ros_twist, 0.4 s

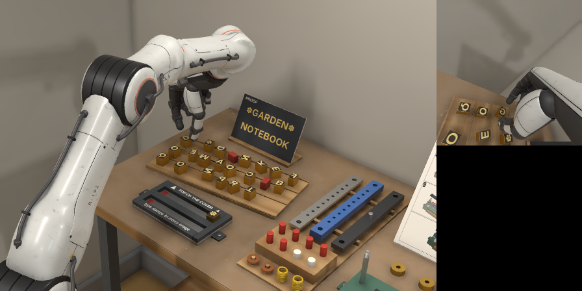R 734 269 59, 1 3 -100, 28 96 3, 21, tips 21 37 176, 22 96 178, 9 62 105, -14 57 94, -30 56 84. Base. Camera -347 -662 870, 68 52 -52, 62 -78 3

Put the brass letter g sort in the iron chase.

twist: {linear: {x: -0.001, y: 0.007, z: -0.045}, angular: {x: 0.03, y: -0.01, z: 0.00}}
gripper: {position: 0.010}
thumb: {thumb_x: 0.000, thumb_y: 0.012, thumb_z: 0.000}
index: {index_x: 0.001, index_y: -0.018, index_z: 0.000}
middle: {middle_x: 0.000, middle_y: 0.000, middle_z: 0.000}
ring: {ring_x: 0.000, ring_y: 0.000, ring_z: 0.000}
little: {little_x: 0.000, little_y: 0.000, little_z: 0.000}
cmd_vel: {linear: {x: 0.000, y: 0.000}, angular: {z: 0.000}}
